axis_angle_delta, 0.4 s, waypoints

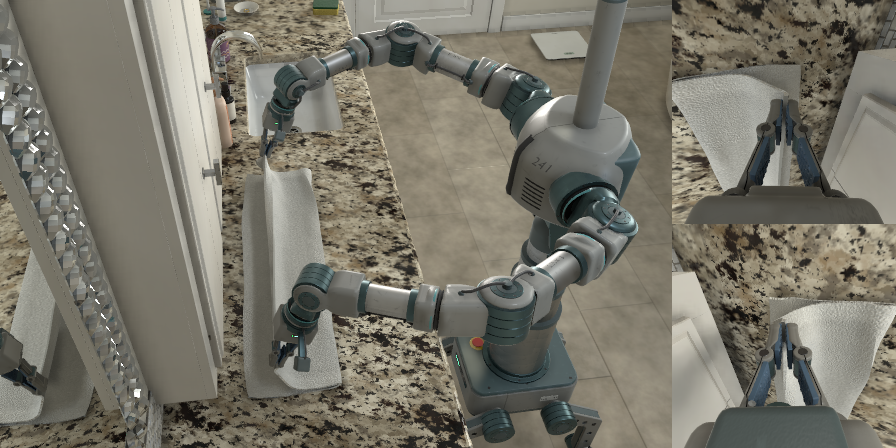R 680 -334 99, 35 -2 -94, -93 2 -35, 4. L 695 329 108, 36 -3 -93, 93 -3 36, 3. Base. Camera 677 1102 1210, -9 -71 -70, -99 13 0

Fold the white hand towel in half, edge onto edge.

right position: 3.5 -0.1 -6.0; rotation: -0.27 -0.96 0.01 1.3; gripper: 0.1
left position: 3.7 0.1 -6.5; rotation: 0.09 -0.96 0.27 1.8; gripper: 0.1
base: 0.0 0.0 0.0
